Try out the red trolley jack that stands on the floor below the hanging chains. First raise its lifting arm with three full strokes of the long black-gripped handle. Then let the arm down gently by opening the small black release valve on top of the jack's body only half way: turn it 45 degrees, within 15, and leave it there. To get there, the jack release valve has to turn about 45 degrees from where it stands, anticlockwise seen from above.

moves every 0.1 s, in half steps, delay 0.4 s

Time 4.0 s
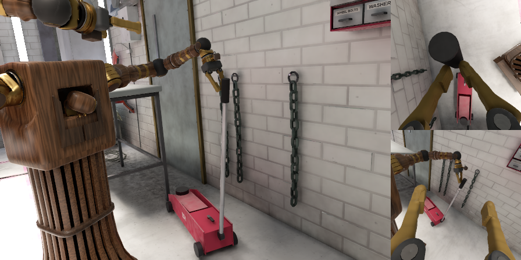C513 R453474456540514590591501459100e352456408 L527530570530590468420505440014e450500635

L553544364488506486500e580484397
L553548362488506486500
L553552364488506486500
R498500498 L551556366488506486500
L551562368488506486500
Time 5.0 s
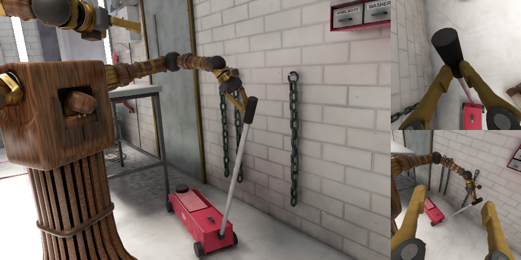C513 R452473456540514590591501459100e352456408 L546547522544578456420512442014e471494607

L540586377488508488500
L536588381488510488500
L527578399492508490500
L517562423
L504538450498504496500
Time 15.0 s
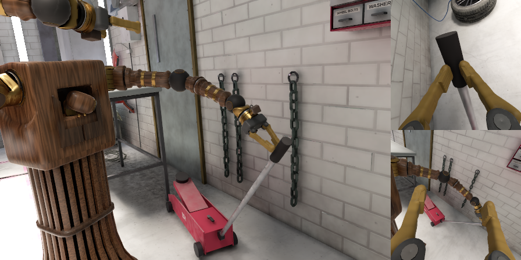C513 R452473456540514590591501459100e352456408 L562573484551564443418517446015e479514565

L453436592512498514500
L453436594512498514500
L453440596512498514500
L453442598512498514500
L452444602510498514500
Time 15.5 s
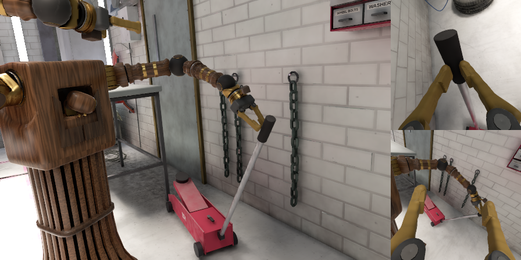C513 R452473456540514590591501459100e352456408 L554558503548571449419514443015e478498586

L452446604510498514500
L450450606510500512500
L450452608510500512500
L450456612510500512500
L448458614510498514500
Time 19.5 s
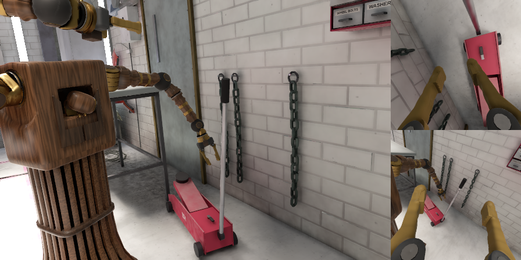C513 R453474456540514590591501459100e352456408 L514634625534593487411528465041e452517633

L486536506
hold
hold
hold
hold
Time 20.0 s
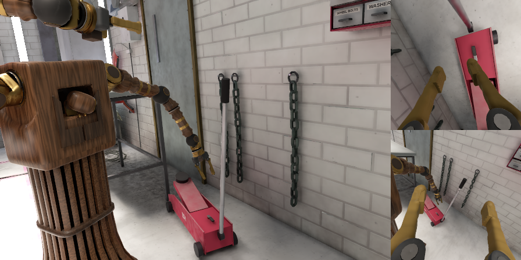C513 R453474456540514590591501459100e352456408 L506653626534593488411528465041e449534630

hold
L496502504
hold
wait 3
R496504502 L494508504
R496514502e532524501 L494518504e511528484
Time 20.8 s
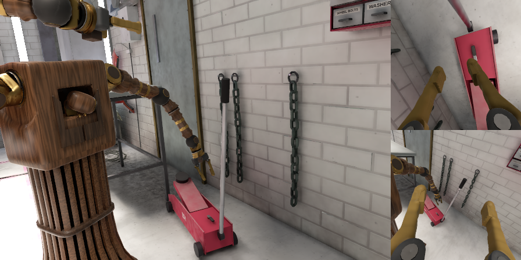C513 R453474456540514590591501459100e352456408 L506654626534593488411528465041e448536629

R496526502e532538501 L494530502e511540484
R496538500e532552501 L494542502e512550486
R498546500e532558501 L496550502e511560484
R496558502e532564499 L496560504e509572480
R498562502e534566497 L496564502e509576478
R496558502e532564499 L494560502e509572480
R496552502e532560501 L496554502e511566482
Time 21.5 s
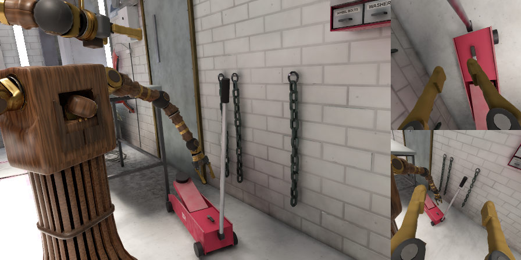C513 R453479456540514590591501459100e352459408 L506659626534593488411528465041e448541629

R496550502e530560501 L496552504e511562484
R496552502e532562501 L496554504e511564484
R498554500e532564501 L496554502e509566484
R498550500e530562501 L496552502e510562486
R498550502e530562501 L496552502e510562486
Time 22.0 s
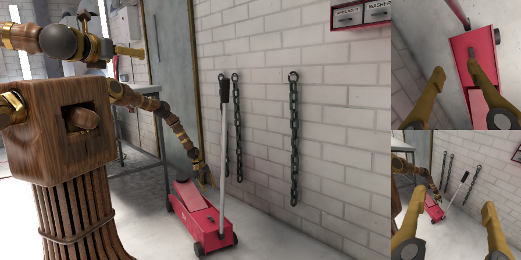C513 R453491456540514590591501459100e352471407 L506672626534593488411528465041e448553628

R496552502e530562501 L496554502e510564486
R496554502e530562501 L496556502e509566484
R496552500e528560501 L496554502e508562486
R498550502e530560501 L496552502e508562486
R498550502e528560501 L496552502e508560486
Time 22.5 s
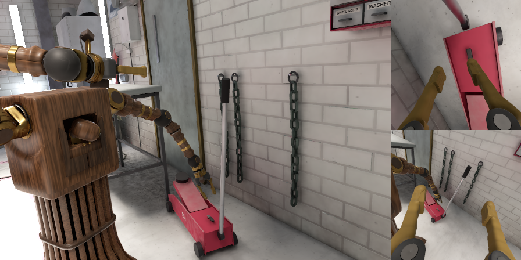C513 R453503456540514590591501459100e352483407 L506683626534593488411528465041e448565628

R496550502e528560501 L496552502e508560486
R496550502e528562501 L496554502e508562486
R496550502e528562501 L496552502e508562488
R498552502e528562499 L496554504e508562488
R498550500e528562501 L496552504e508560488
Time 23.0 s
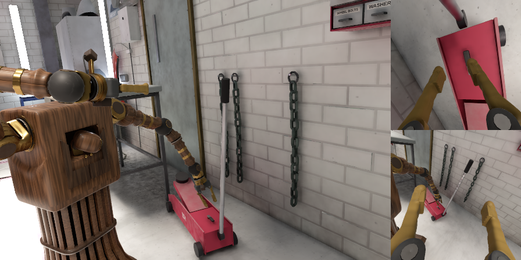C513 R453514456540514590591501459100e353494407 L506695626534593488411528465041e448577628

R498550500e528562501 L496552502e508560488
R496544502e526560503 L496546502e508554492
R496536502e526554503 L496538502e510544494
R496524502e526542503 L496526502e508534492
L496514502
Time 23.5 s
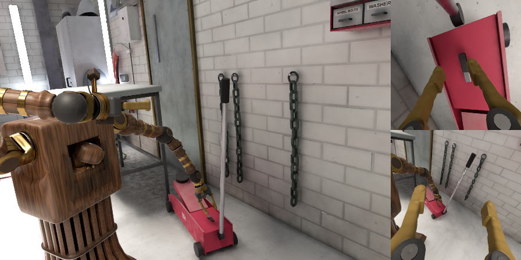C513 R453526456540514590591501459100e353506407 L506706626534593488411528465041e448588628

R498504502
hold
hold
hold
hold
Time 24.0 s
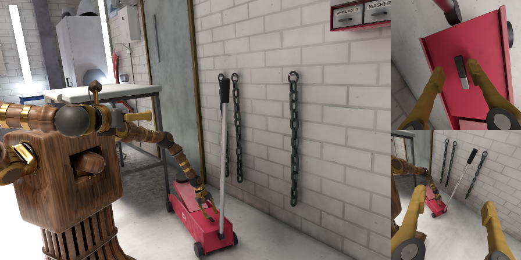C513 R453532456540514590591501459100e353514408 L506712626534593488411528465041e449595629

hold
hold
hold
hold
hold
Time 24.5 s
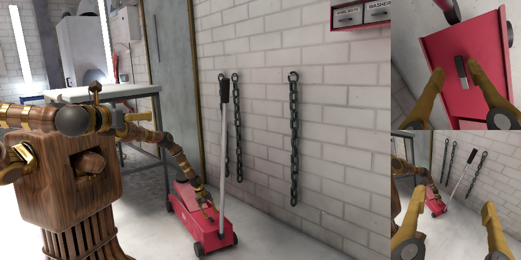C513 R453532456540514590591501459100e353514408 L506712626534593488411528465041e449595628

hold
L498518502
L498532502
L496538502
L494528504
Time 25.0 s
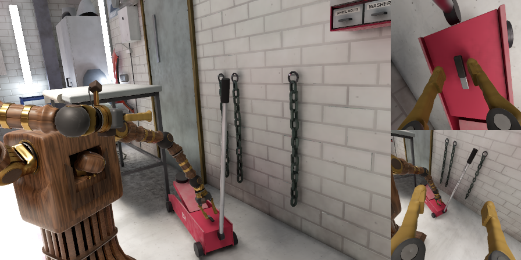C513 R453532456540514590591501459100e353514408 L506712626534593488411528465041e449595628

L494516504
hold
L496502502
L496500500500500500460
hold
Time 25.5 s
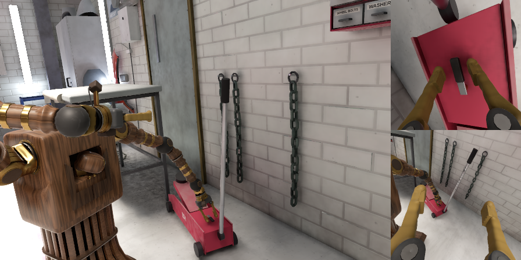C513 R453532456540514590591501459100e353514408 L506718627534593487411527465041e448602626

hold
hold
hold
hold
L496500502500498500500
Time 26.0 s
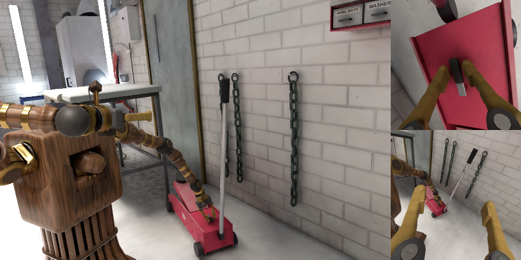C513 R453532456540514590591501459100e353514408 L506719627534593488411528465018e447603625

L500500504500488500500e504510488
L506500506500478500500
L510500508500466500500
L516500513500458498500
L518500515500454498500
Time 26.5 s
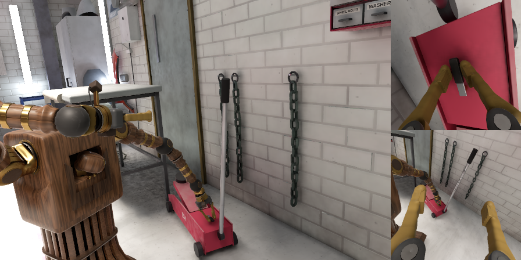C513 R453532456540514590591501459100e353514408 L506719627534593488411528465017e447603625

L517500517500452498500
L517500517500452498500
L515500519500452498500
L515500521500454498500
L515500523500454498500
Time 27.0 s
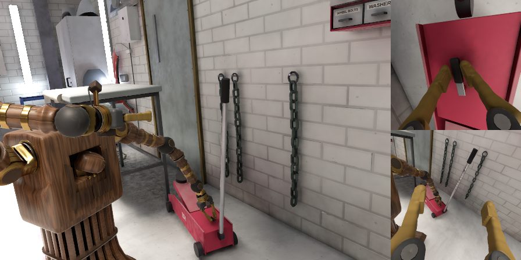C513 R453532456540514590591501459100e353514408 L508719628535594497422527443017e450601623

L513500524500452498500
L513500524502452498500
L511500526502454498500
L509500526502456498500e514526454
L507500524502460498500e505528464
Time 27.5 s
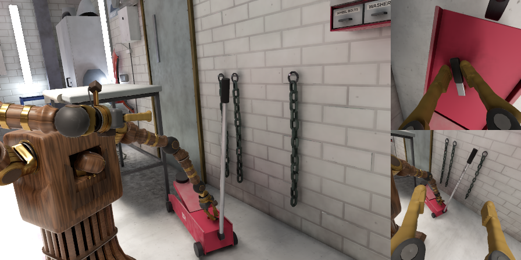C513 R453532456540514590591501459100e353514408 L511719631534594508446527420017e457600616

L505498522502468498500
L503498516502480498500
L502498512502490498500
hold
hold
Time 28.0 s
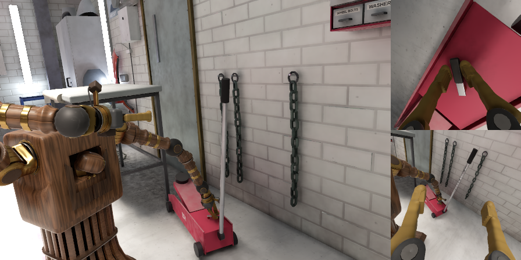C513 R453532456540514590591501459100e353514408 L513718634530594518474527407017e462601609

hold
hold
hold
hold
hold
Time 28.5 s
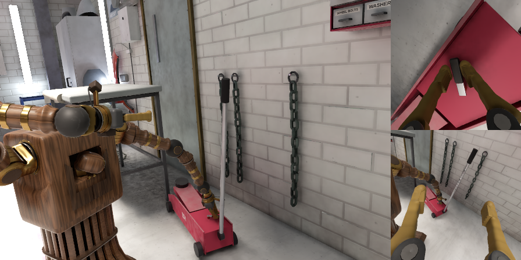C513 R453532456540514590591501459100e353514408 L513718635528594521480527406017e462602607

hold
hold
hold
hold
hold
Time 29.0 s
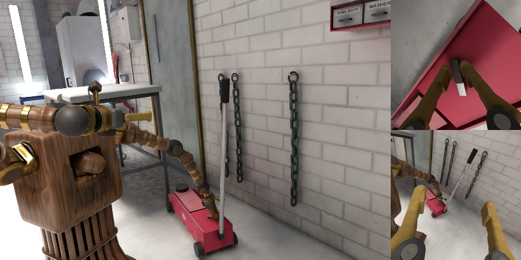C513 R453532456540514590591501459100e353514408 L514718635528594521480527406017e462602607

L496498504502500498531
L494494504
L492492502
L496484498
L498466498
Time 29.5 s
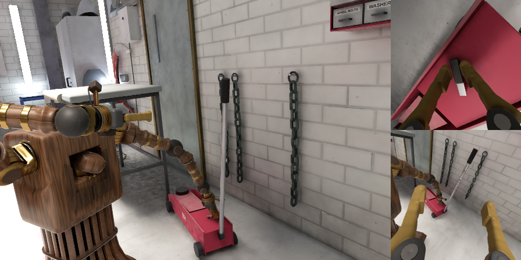C513 R453532456540514590591501459100e353514408 L514718635529594521480527406017e462602607

L496442496
L492414492
L486392490
L480378487e547374460
L476370487500500502500e540374453
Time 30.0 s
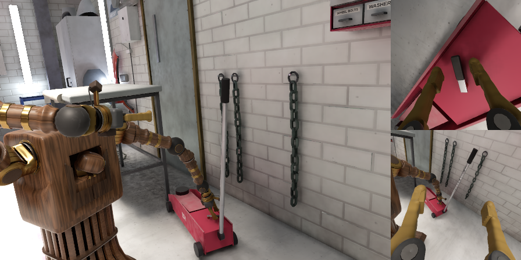C513 R453532456540514590591501459100e353514408 L513716636529593522480528406048e464598607

L476384487e527388457
L480406489
L484442491
hold
hold
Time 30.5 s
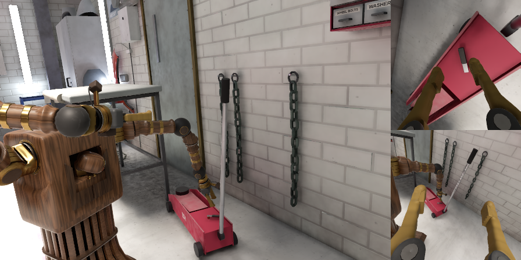C513 R453532456540514590591501459100e353514408 L510692633529593521480528406048e474573601

L500498500
hold
hold
hold
hold
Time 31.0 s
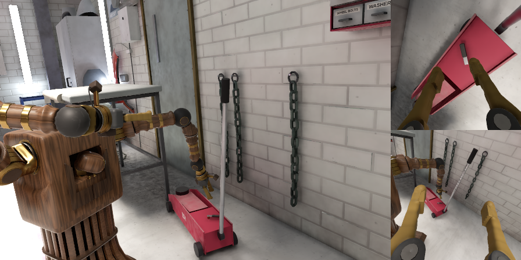C513 R453532456540514590591501459100e353514408 L507682632529593521480528406048e475560598

hold
L498498500
hold
hold
hold
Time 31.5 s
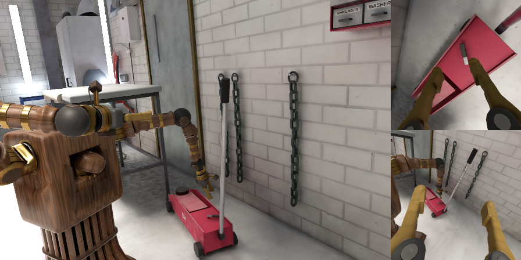C513 R453532456540514590591501459100e353514408 L508682632529593521480528406048e475560598

hold
hold
hold
hold
hold
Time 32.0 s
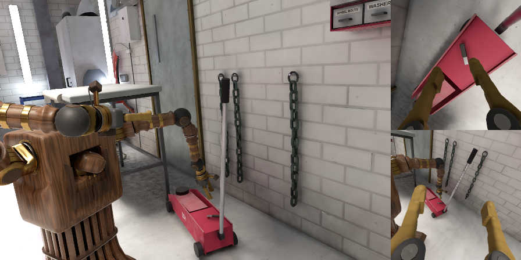C513 R453532456540514590591501459100e353514408 L508682632529593521480528406048e475560598

hold
hold
hold
hold
hold
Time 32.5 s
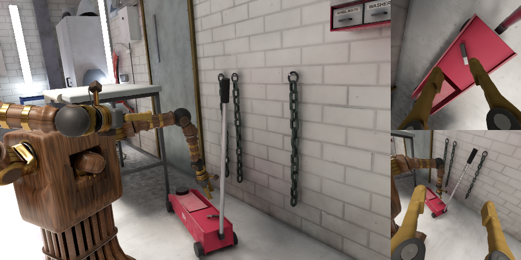C513 R453532456540514590591501459100e353514408 L508682632529593521480528406048e475560598

done
